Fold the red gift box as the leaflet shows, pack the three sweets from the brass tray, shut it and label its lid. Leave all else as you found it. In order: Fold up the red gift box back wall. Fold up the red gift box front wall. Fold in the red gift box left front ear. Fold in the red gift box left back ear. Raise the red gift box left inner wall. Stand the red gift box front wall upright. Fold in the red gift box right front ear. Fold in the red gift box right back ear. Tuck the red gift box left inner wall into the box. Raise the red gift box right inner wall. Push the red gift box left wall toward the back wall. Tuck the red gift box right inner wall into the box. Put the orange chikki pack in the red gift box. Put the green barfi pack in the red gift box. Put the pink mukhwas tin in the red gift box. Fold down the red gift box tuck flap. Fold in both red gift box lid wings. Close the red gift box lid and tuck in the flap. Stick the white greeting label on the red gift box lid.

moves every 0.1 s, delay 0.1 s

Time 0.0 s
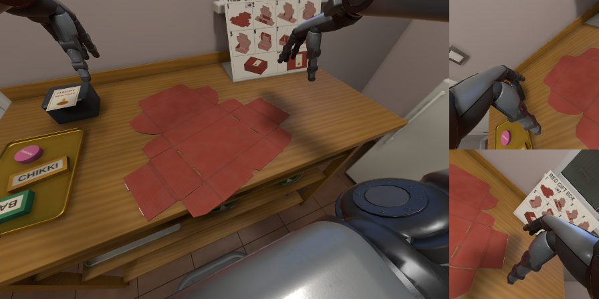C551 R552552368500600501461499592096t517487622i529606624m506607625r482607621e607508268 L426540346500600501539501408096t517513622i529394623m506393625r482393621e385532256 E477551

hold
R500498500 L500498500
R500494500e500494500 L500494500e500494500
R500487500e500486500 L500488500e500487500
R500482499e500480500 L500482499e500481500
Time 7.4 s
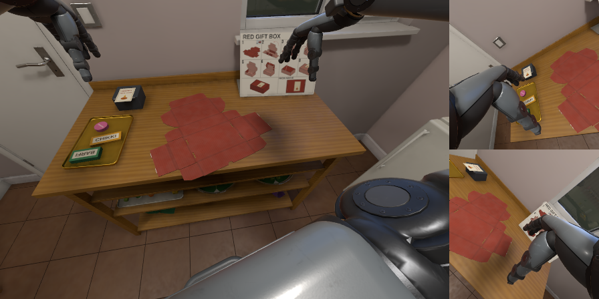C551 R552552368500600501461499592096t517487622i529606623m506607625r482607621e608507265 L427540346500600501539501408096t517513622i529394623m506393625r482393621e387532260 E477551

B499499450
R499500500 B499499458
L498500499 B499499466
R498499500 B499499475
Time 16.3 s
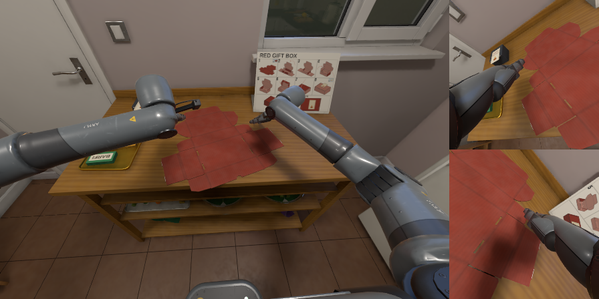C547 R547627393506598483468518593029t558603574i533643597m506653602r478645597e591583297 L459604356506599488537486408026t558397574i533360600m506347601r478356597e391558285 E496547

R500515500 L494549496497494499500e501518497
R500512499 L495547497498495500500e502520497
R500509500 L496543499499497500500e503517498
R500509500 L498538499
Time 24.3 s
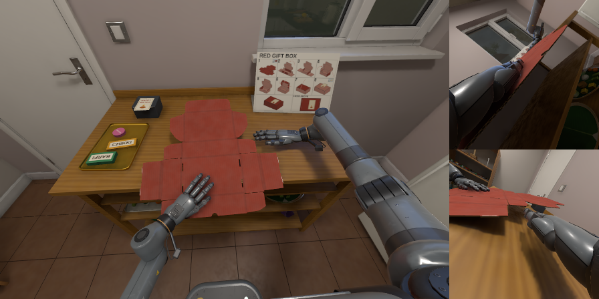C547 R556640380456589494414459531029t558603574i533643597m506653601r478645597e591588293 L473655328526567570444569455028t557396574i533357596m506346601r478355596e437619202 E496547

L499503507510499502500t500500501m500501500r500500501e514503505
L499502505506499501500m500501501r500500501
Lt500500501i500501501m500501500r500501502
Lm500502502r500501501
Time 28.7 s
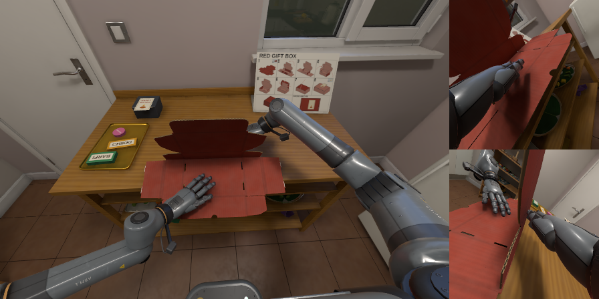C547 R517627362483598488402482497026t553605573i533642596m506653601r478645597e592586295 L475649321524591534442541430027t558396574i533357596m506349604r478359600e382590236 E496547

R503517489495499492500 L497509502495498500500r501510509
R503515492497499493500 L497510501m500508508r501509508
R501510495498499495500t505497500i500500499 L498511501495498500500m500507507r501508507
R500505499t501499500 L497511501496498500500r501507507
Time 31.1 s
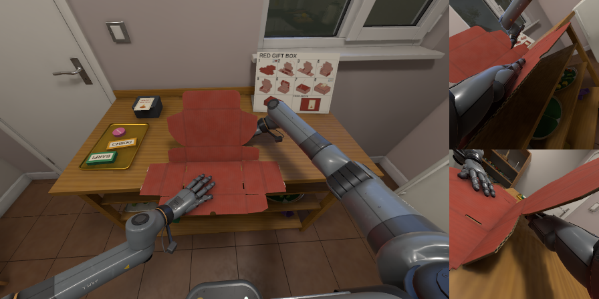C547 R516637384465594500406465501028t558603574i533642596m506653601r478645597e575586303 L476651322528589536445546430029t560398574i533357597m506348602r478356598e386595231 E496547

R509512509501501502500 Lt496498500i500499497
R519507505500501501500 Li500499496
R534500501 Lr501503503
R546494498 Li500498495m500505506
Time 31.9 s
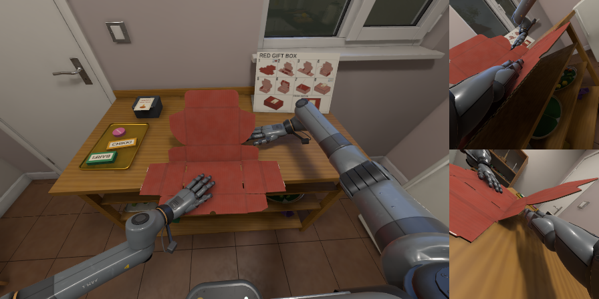C547 R548637384464593501407464503028t558603574i533642596m506653601r478645597e586583301 L475650322528589536445545430027t557396574i533357595m506349603r478358599e385594231 E496547

R544486485500500496500 L503488478502503497500i500501502r500501502
R534481472500501494500 L507496458505507495500m500497497r500497497
R522476460500502493500 L508502448506509494500m500496495r500497496
R511473454499502492500 L507505446506509494500t499499499i500499499r500500499
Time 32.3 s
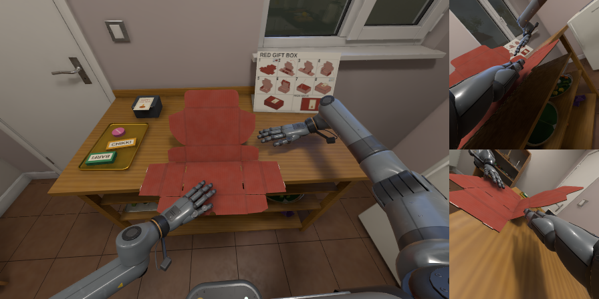C547 R564629373472596502404472504028t558603574i533642596m506653601r478645597e603582287 L478647307537585539442553438027t559397575i533358597m506349604r478358600e391597209 E496547

R500474455499501491500e540484459 L507507448506509494500r500501500
R489475460499501492500 L507510452506508494500m500499499r500497496e544496442
R471479471499501495500 L507520462504507495500e538499462
R455484483499500497500 L508529476503505497500e529506484
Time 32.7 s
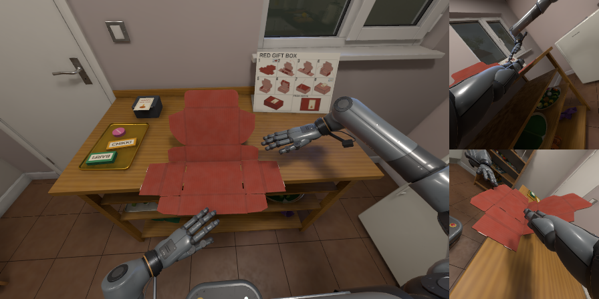C547 R559618356484599502402484507028t558603574i533642596m506653601r478645597e617575273 L481652287548578540440563450028t558396574i533357596m506347601r479359602e410597184 E496547

R448487490499500497500 L511528503e516518509
R447487493499501497500 L513521526500501499500
R447488493500501498500 L511511531
R448487492500501498500 L509503524
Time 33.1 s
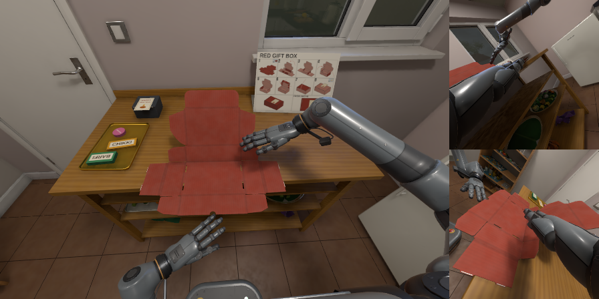C547 R537613351489599501401489508028t558603574i533642596m506653601r478645597e614575277 L486662292551576540440565453028t558396574i533357596m506347601r479359601e415606191 E496547

R448486490500501498500 L505499513
R451487490500500498500
R460490492500500498500 L500500500
R472493495
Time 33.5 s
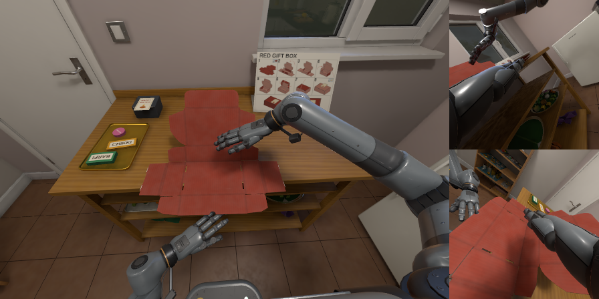C547 R516607348493600500401493509028t558603574i533642596m506653601r478645597e606577287 L488661296551576540440565453028t558396574i533357596m506347601r478359601e414608195 E496547

R486496498
R496499499
hold
hold
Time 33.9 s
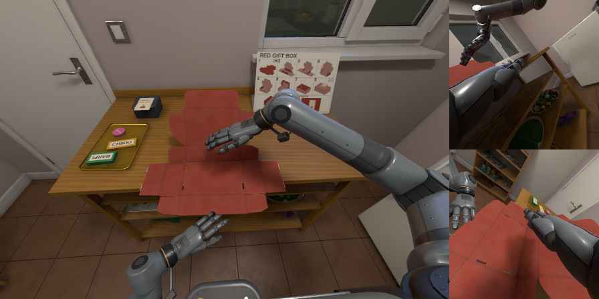C547 R512607347493600500401493509028t558603574i533642596m506653601r478645597e604577289 L488661296550576540440565453028t558396574i533357596m506347601r478359601e414608195 E496547

hold
Rt510493505i499496506m500498503
Rt522468520i498486515m500488511r501494505
Rt514438538i497477520m500476517r502482515
Rt480415545i497470521m500465518r502478517
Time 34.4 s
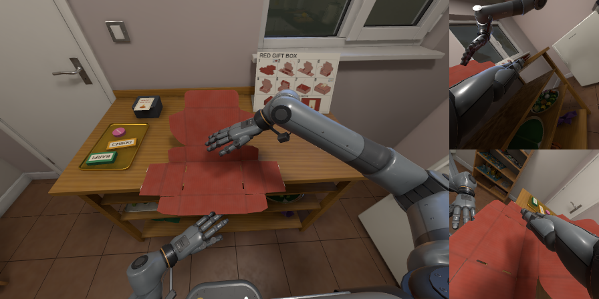C547 R512607347493600500401493509037t574586585i532634606m506645609r479641601e605577289 L488661296551576540440565453028t558396574i533357596m506347601r478359601e414608195 E496547

Rt446417531m500467512r503476515
Rt446443511i499486507r502484508
Rt469469499r501486506
Rt487487497i500498501r501492503
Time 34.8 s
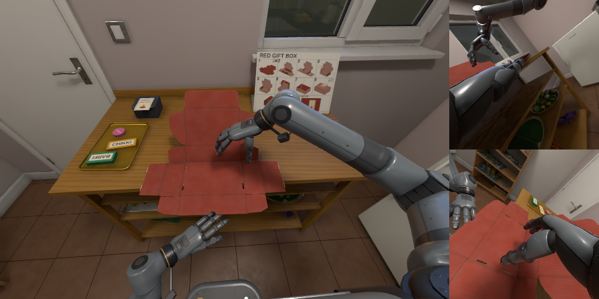C547 R512607347493600500401493509096t527495624i529608623m506608624r481614618e605577289 L488661296551576540440565453028t558396574i533357596m506347601r478359601e414608195 E496547

R499500500t493504500i500497501m500497500r501493502
R491504500500500499500t495512501i499493501m500492500r501490501
R481511500500499497500i499489501m500488500r501488500
R472521501500498496500t499511500i499487500m500488500r501488500
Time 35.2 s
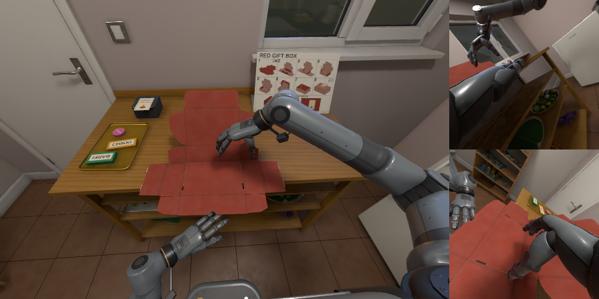C547 R509608347494600500401494509088t517497624i529601625m506602624r482602621e601578291 L488661296550576540440565453028t558396574i533357596m506347601r478359601e414608195 E496547

R468529502500498496500t500510500i499488500m500488500r501489500
R477537502500498498500t500505500i500495500m500489500r501490500
R490542502t500504500i500495500m500495500r500495500
R498537501500500500500t500503500i500499500m500501500r500496500
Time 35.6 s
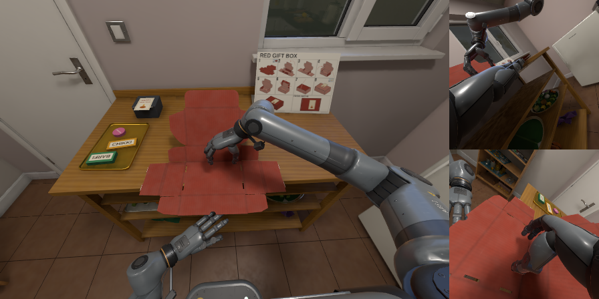C547 R499622348499600499400499506064t517507624i527588625m506587624r484588621e594584294 L488662296551576540440565453028t558396574i533357596m506347601r478359601e414608195 E496547

R501526500t500510500i500495500m500501500
R500520500t500501500i500499500m500499500
R499517500t500506500i500495500m500495500
R500514500t500496500i500501500m500497500
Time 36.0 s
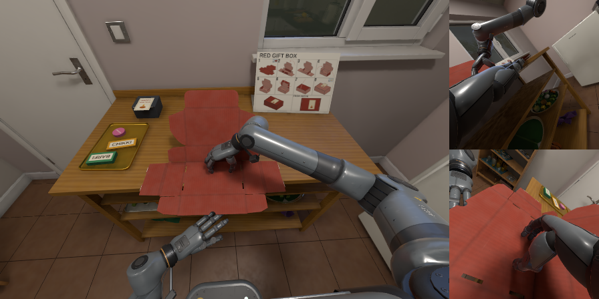C547 R498633349498600500400499506058t518511624i527585625m506587624r484585621e592588294 L488661296550576540440565453028t558396574i533357596m506347601r478359601e414608195 E496547

R502517499t499497500i500501500m500499500
Rt499496500
R503517500
hold
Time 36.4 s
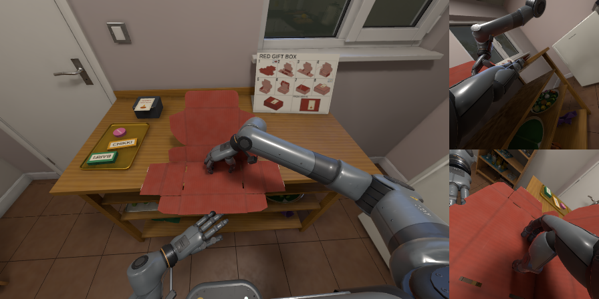C547 R498633350500600501400500506058t517510623i527584625m506584624r484585621e591588295 L488662297551576541440565453028t558396574i533357596m506347601r478359601e414608196 E496547

hold
Rt500497501m500502501 L500492500499501500500
Rt500496501 L501483498
Ri500502500m500503501 L501477498499500502500
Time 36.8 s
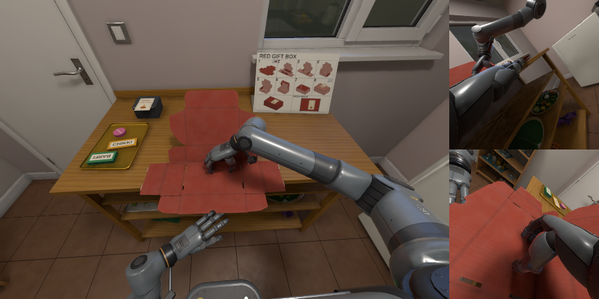C547 R498633350500600501400500506058t517509623i527584625m506584624r484585621e591588295 L488658296551577540440564453027t558396574i533357596m506349603r478359601e411606196 E496547

R504517500 L501472501497499503500
Rt499496500 L500467507495499505500m500496496
Rm500504501 L499463513494500507500r499495493
L497468518494501508500m500496495r499492490
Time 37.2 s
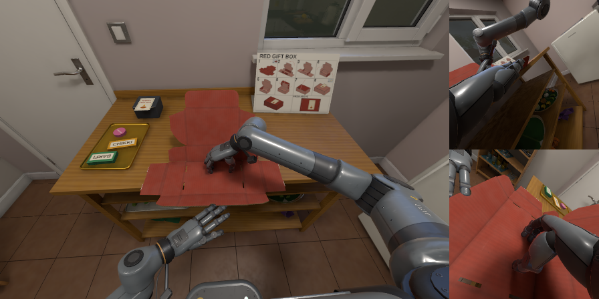C547 R498633350500600501400500506058t517509624i527585625m506583624r484585621e591588295 L488645297543583534435555447027t558396574i533357596m506348602r479364607e391596210 E496547

Rt500495500m500505501 L494476522495501508500r499490487
L494482524494501508500m500500499r499489486e472454571
L494490525493501509500m500501501r499489485e486460560
Rm500506501 L493498524493501510500r499491487e494465552
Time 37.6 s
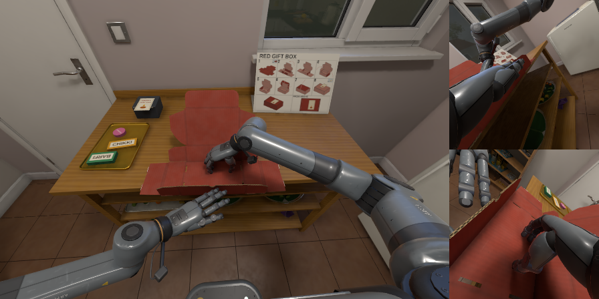C547 R498633350500600501400500506059t517509623i527585625m506584624r484585621e591588295 L485637304533591525428541444028t558396574i533357596m506347600r479359601e376576243 E496547

L493502521493501510500r499493489e499470543
L494505518492501509500r499495490
L495506514493501508500r500499496
Rt499494501i500501501 L497506511495501507500r500498494
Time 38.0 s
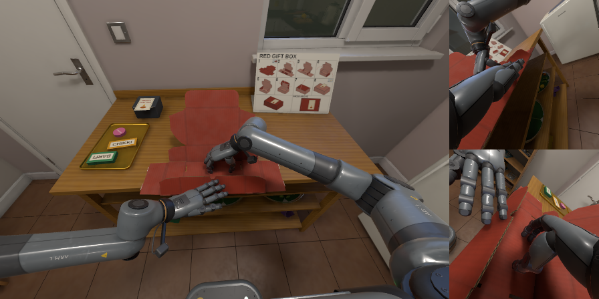C547 R498633350500600501400500507059t517509623i527585625m506584624r484585621e591588295 L482638310520597516422526443028t558396574i533357596m506347601r478353591e377564259 E496547

L498506508496500504500r500499495
Rm500505501 Lr500500498
Rt500496500m500502501 Lr500501501
Rt500505500i500498500m500498500 Lr500501503
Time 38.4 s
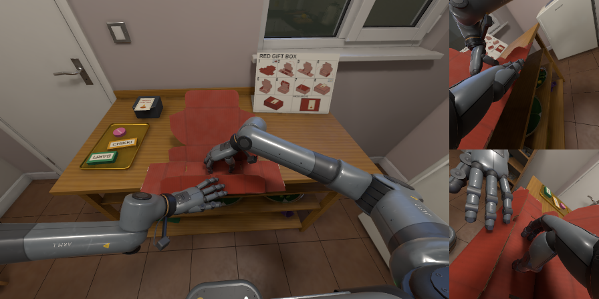C547 R498633350500600501400500507060t517509624i527585625m506587625r484585621e591588295 L482638311517598513421522443028t558396574i533357596m506347601r478351587e377562262 E496547

Rt501515498i500493499m500495499 L500503504499500500500r500502504
Rt501524497i499488499m500492499 L501501500501500497500r500502505
Rt501522497 L502499494503500494500r500503505
Rt501514499i499492500m500498500 L503498481504500493500r500502504
Rt501508499i500496499m500501500 L502499469504500494500r500502504
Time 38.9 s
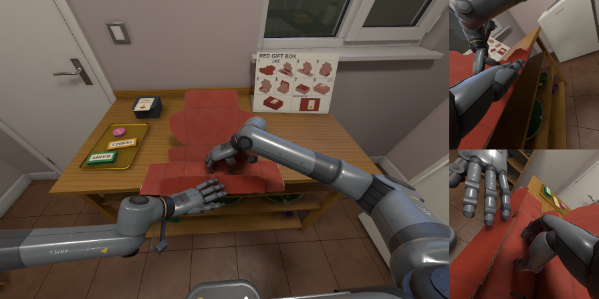C547 R498633350500600500400500507049t517514623i527581625m506580624r484585621e591588295 L482637308523596517423529444028t558396574i533357596m506347601r478353592e375566253 E496547

Rt501503500i500499499m500503500 L496508463501500498500r500502504
Rt500500501i500501500 L488516464498502502500
Rt500498501i500502501m500503501 L472511478497506503500r500502503
Rt500497501 L457502493497510503500r500501501
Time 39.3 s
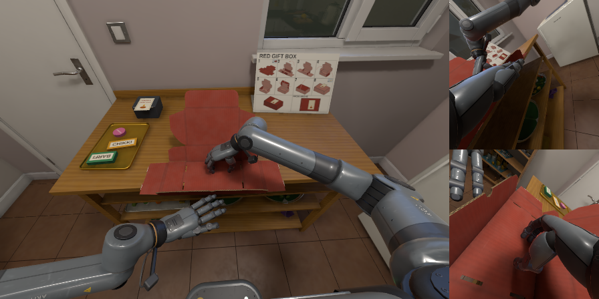C547 R498633350500600501400500506049t517515623i527580624m506582624r484585621e591588295 L478640292525595518422531446028t558396574i533357596m506347601r478355596e373564238 E496547

Ri500503500 L450498499496512504500
Rt500496500i500504500 L448498500496512505500
Rm500502500 L448497501497511504500
Rt500496501i500504500 L449497503498510503500
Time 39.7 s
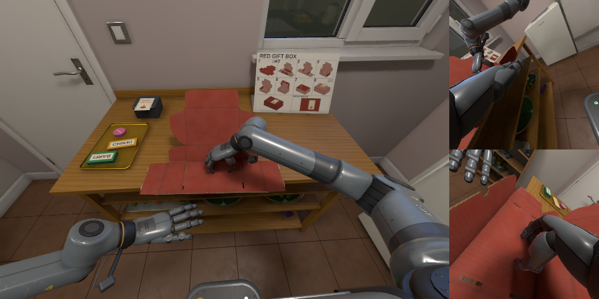C547 R498633350500600501400499506051t517514623i527580624m506582624r484585621e591588295 L456639291521597511412523459028t558396574i533357596m506347601r478356597e372546228 E496547

L449498507499508502500e505469500
L449499511499506501500e504479501
Rt500496501 L449500512499505500500e502490498
L452500512500504500500e501500496
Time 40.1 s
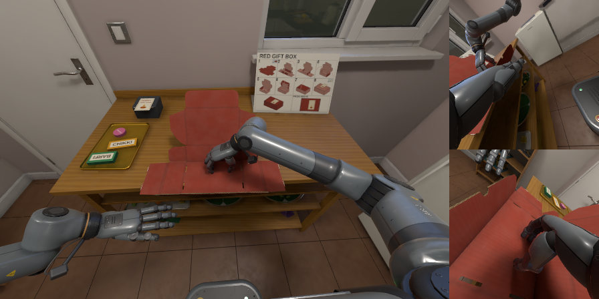C547 R498633350500600501400500506052t517514623i527582624m506583624r484585621e591588295 L434638293520598507407521470028t558396574i533357596m506347601r478356597e374537228 E496547

L461500510500503501500e499506493
L472501508500502501500
L486501506
L496501504
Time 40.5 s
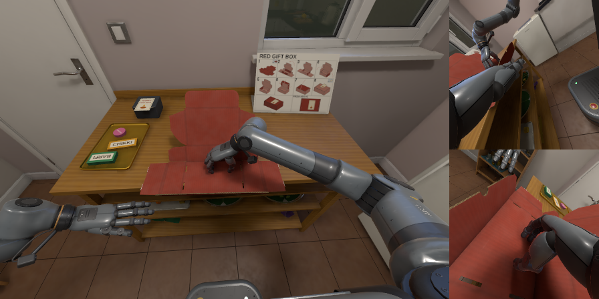C547 R498633350500600501400500506052t517514623i527582624m506583624r484585621e591588295 L419638296520598507406521474028t558396574i533357596m506347601r478356597e374539226 E496547

hold
L500501502499500500500
hold
hold
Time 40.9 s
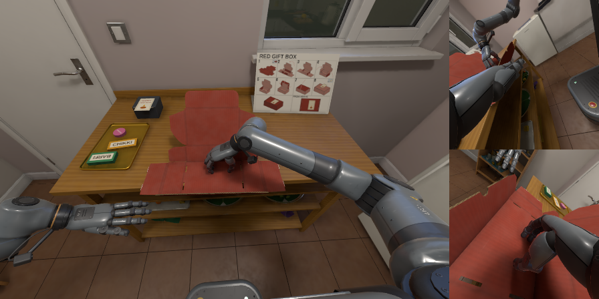C547 R498633350500600501400500506053t517514623i527582624m506583624r484585621e591588295 L419638296520598506406521474028t558396574i533357596m506347601r478356597e374539226 E496547

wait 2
L499502504496501501500
L497502506492502502500
L495501510489502502500
L497502510486502502500
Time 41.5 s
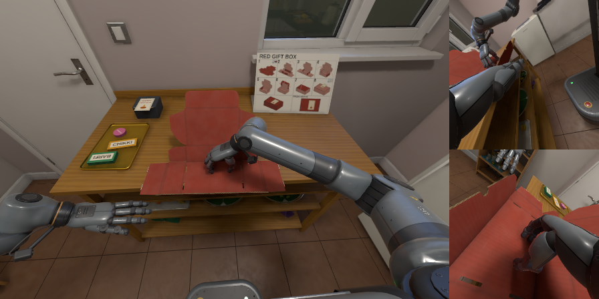C547 R498633350500600501400500506053t517514623i527582624m506583624r484585621e591588295 L418638296519598498405518474028t558396574i533357596m506347601r478356597e373543229 E496547

L513501512488502502500
L528500517493501501500
L519497530498502496500
L504493542501504492500
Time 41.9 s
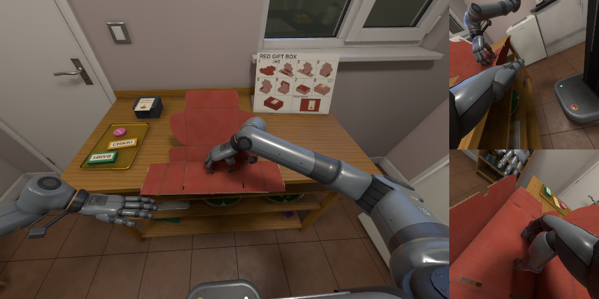C547 R498633350500600501400500506053t517514623i527582624m506583624r484585621e591588295 L424638302517597484404513475028t558396574i533357596m506347601r478356597e372557235 E496547

L504489547501506495500
L513485545500507502500
L526484538501508507500
L536487530503508510500
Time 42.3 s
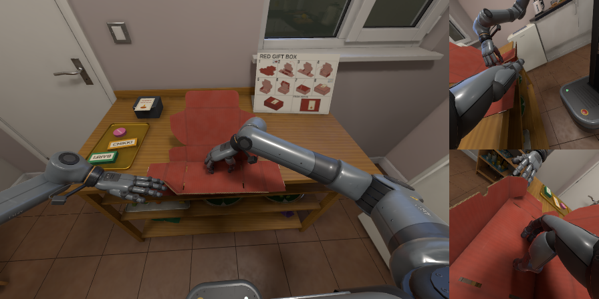C547 R498633350500600501400500506053t517513623i527582624m506583624r484585621e592588295 L428632320518597483402516485028t558396574i533357596m506347601r478356597e376568250 E496547

L541492520504507512500
L539497510504505513500
L529502497503503509500
L518505487501501505500
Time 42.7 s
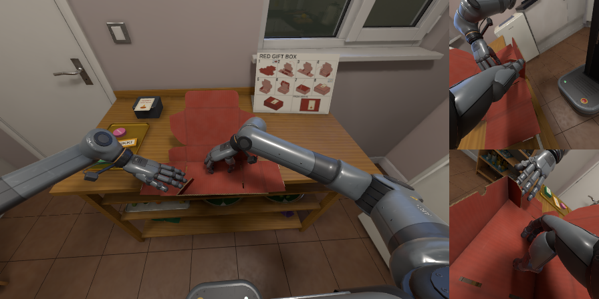C547 R498633350500600501400500506053t517514623i527582624m506584624r484585621e591588295 L444629326499599488400499495027t558396574i533357596m506347601r478356597e378568260 E496547

L508507485
L501507487
L496499499
L490491514
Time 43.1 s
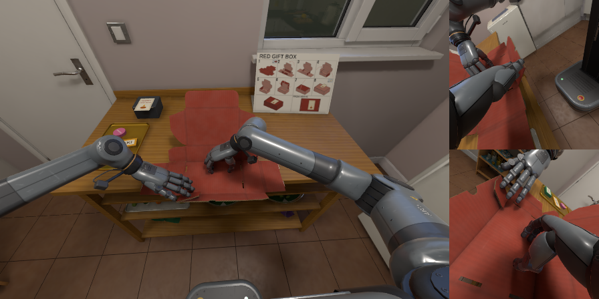C547 R498633350500600501400500506053t517514623i527583624m506584624r484585621e591588295 L447631319496599488400496494028t558396574i533357596m506347601r478356597e377566258 E496547

L482487523501499498500
L474488525503498496500i500501501
L467497516506497493500
L465507507508496490500
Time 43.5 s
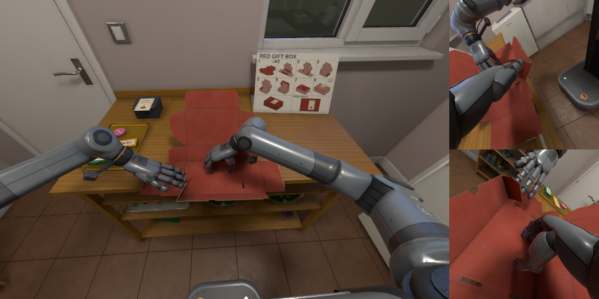C547 R498633350500600501400500506053t517514623i527583624m506584624r484585621e591588295 L438626328502600492400501492027t558396574i533357596m506347601r478356597e376565255 E496547

L471510503507496491500
L480508503505497494500
L491505503503498497500
hold
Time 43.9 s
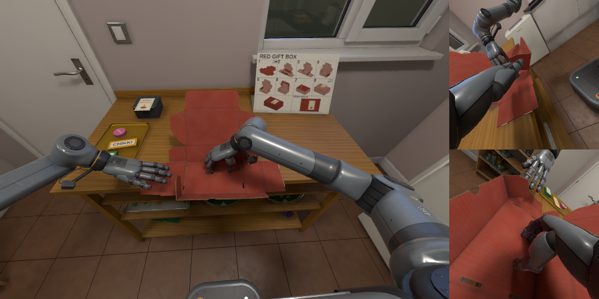C547 R498633350500600501400500506053t517513623i527583624m506583624r484585621e591588295 L427629329514599502402514488027t558396574i533358597m506347601r478356597e374565248 E496547

hold
hold
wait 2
L500502504
L501503505
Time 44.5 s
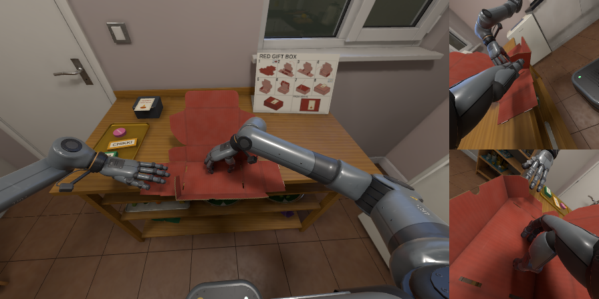C547 R498633350500600501400500506053t517514623i527583624m506584624r484585621e591588295 L427629329514599503402514488027t558396574i533358597m506347601r478356597e374565248 E496547

hold
hold
L499501504
L493502510501498500500
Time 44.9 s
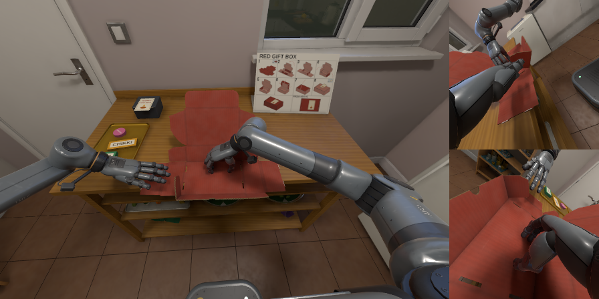C547 R498633350500600501400500506053t517514623i527583624m506584624r484585621e591588295 L427629329514599502402514488027t558396574i533358597m506347601r478356597e375566249 E496547

L485504518504495500500
L476505528506492500500
L471506536507491500500
L476508543506492501500
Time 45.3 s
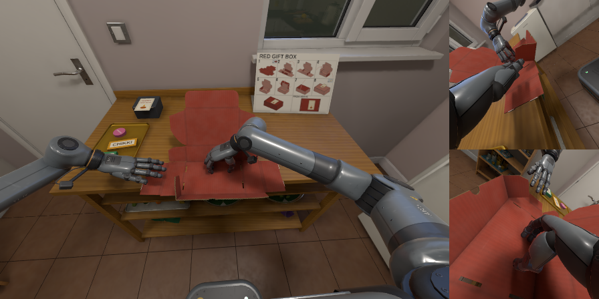C547 R498633350500600501400500506053t517514623i527583624m506584624r484585621e591588295 L419630338514599510403515480027t558396574i533358597m506347601r478356597e376569250 E496547

L484511547503494502500
L494513550499497504500
L502514553496500505500
L507514553495501506500
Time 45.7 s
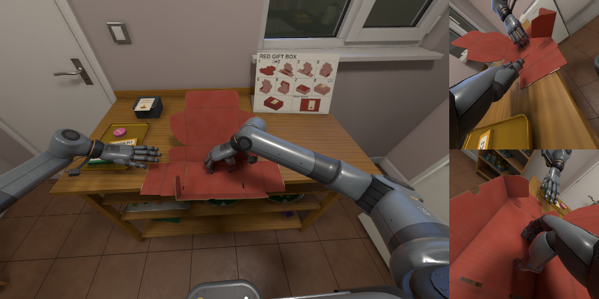C547 R498633350500600501400500506053t517513623i527583624m506584624r484585621e591588295 L413635358510599513404513474027t558396574i533358597m506347601r478356597e384575269 E496547

L511513548495501506500
L523508527498500504500
L532502503503500502500
L518499483510501500500
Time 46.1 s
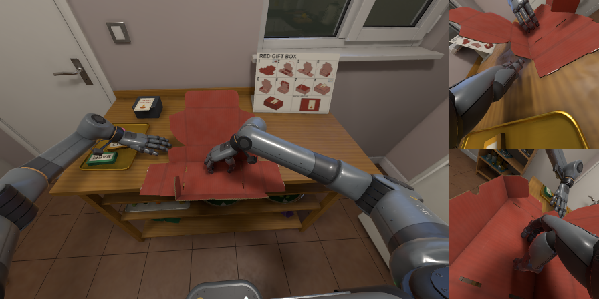C547 R498633349500600500400500506053t517514623i527583624m506584624r484585621e591588294 L420639372504600509404506474027t558396574i533358597m506347601r478356597e393577280 E496547

L502496473515502499500
L501493468514504496500
L510489468510506494500i500499499
L526486476502508497500
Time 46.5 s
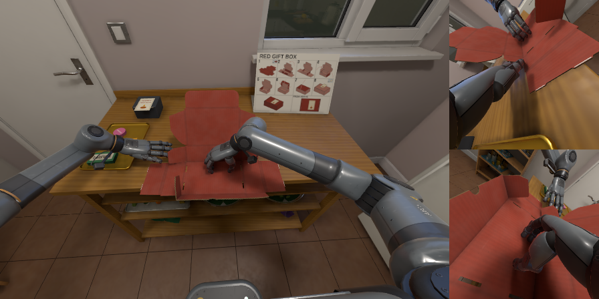C547 R498633350500600501400500506053t517513623i527583624m506583624r484585621e592588295 L424635361508596527403514480027t558396574i533358597m506347601r478356597e382576261 E496547

L539485486495510503500
L542490497492509509500
L539497505491507512500
L531502512493504511500
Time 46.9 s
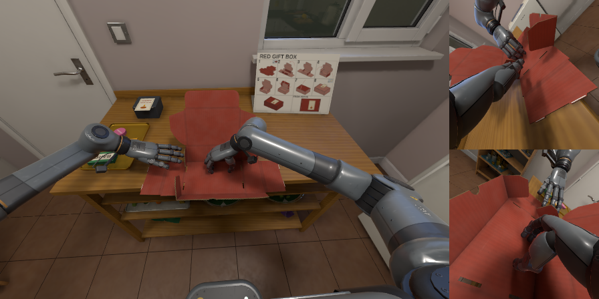C547 R498633350500600501400500506054t517513623i527583624m506584624r484585621e591588295 L439630355504598521401506492027t558396574i533357596m506348602r478356597e383572269 E496547

L522505518496502508500
L512509519498501504500
L503509516
L496500505
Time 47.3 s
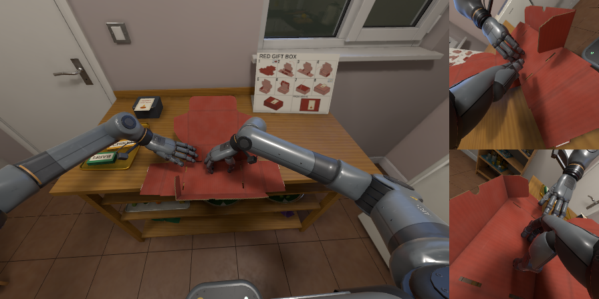C547 R498633350500600501400500506054t517514623i527583624m506584624r484585621e591588295 L447632360495599516400496495028t558396574i533357596m506347601r478356597e389572278 E496547

L490490493
L482485483499499498500r500500501
L476485480496498495500
L470495484493497492500
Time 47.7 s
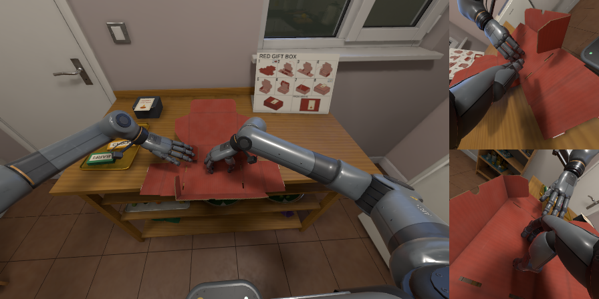C547 R498633350500600501400500506054t517514623i527583624m506584624r484585621e591588295 L441627355497599515400498494028t558396574i533357596m506347601r478355597e383569271 E496547

L468505489491496488500r500501500
L471510488493495487500
L477511485496494487500r500499499
L486510479499492487500r500499499
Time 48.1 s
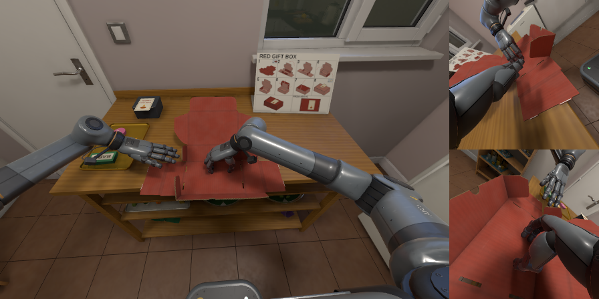C547 R498633350500600501400500506054t517513623i527583624m506584624r484585621e591588295 L429628348514599506402514487028t558396574i533357596m506347601r478356597e380571261 E496547

L494509476502490487500
L498509474504489488500e491507455
L499508475505489488500
L500508476505490488500
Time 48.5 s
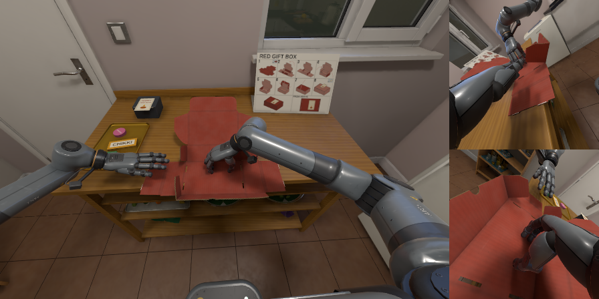C547 R498633350500600501400500506054t517513623i527583624m506584624r484585621e591588295 L426631337532594513410534474028t558396574i533357596m506347601r478356597e376574243 E496547

L500508476504490488500
L501508477504490487500
L502507478505490488500
L503507478505490488500
